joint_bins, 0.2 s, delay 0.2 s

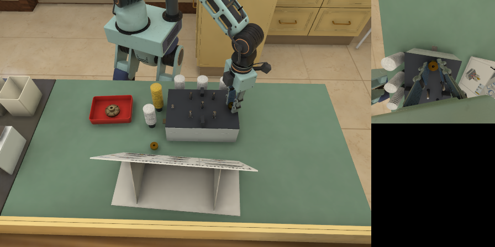R joints -57 40 15 87 -12 54 120, 241 514 121, 0 0 -100, 70 71 0, 27. Torso joints 349. Camera 838 584 858, -51 -22 -83, -39 92 0

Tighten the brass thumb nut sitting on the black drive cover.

119 128 115 127 138 129 173 27 128
